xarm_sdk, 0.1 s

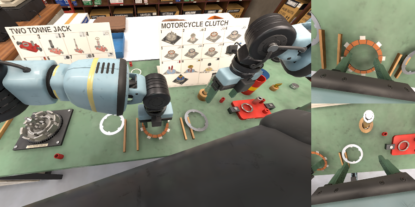R 372 -324 146, -1 0 -100, -5 -100 0, 89. L 384 -77 43, 1 0 -100, -20 -98 0, 65. Base. Camera 203 -22 480, 53 -16 -83, -30 -95 0
right.set_servo_cartesian([372.0, -324.2, 146.2, -179.9, 0.5, -2.9])
right.set_gripper_position(686)
left.set_servo_cartesian([384.4, -77.1, 43.5, -179.9, -0.3, -11.5])
left.set_gripper_position(500)
base.move(0.0, 0.0, 0.0)

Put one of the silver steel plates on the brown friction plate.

right.set_servo_cartesian([365.4, -299.3, 102.2, -179.9, 0.5, -6.4])
right.set_gripper_position(433)
left.set_servo_cartesian([395.6, -43.3, 74.7, -179.8, -0.3, -12.7])
left.set_gripper_position(525)
base.move(0.0, 0.1, 0.0)
